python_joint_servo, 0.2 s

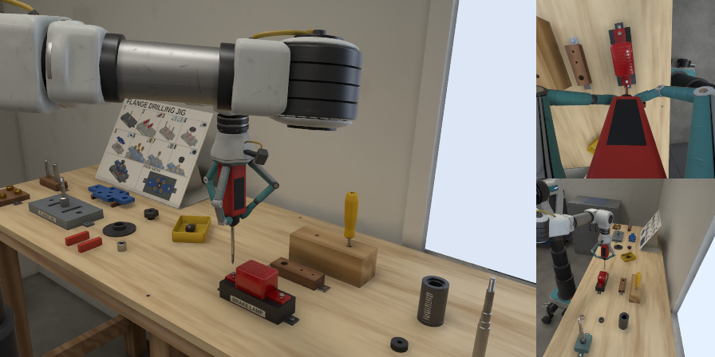R joints 87 41 -99 126 82 -82 -69, 461 -91 145, 0 0 -100, -90 43 0, 26, tips 0 -19 166, 18 10 166, -16 10 166. Torso joints 480. Base. Camera -68 -851 567, 60 74 -32, 78 -62 2
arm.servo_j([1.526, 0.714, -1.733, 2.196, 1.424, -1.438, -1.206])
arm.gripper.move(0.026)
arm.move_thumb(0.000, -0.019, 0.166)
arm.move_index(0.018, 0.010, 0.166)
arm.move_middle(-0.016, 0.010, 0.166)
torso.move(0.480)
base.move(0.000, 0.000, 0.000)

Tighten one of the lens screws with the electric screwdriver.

arm.servo_j([1.509, 0.720, -1.744, 2.193, 1.401, -1.427, -1.211])
arm.gripper.move(0.012)
arm.move_thumb(0.000, -0.005, 0.158)
arm.move_index(-0.001, -0.001, 0.155)
arm.move_middle(0.002, 0.002, 0.156)
